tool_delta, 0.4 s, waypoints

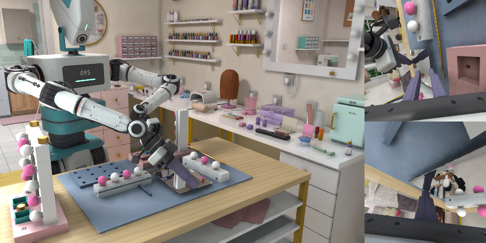R 42 469 931, 72 67 -19, 26 0 97, 0. L -54 451 1084, 49 53 -69, -31 85 43, 26. Base. Camera 503, 0 27 96, 100 -1 0

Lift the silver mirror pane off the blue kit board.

R504500504500500500501 L500500500500500500500 B500500500
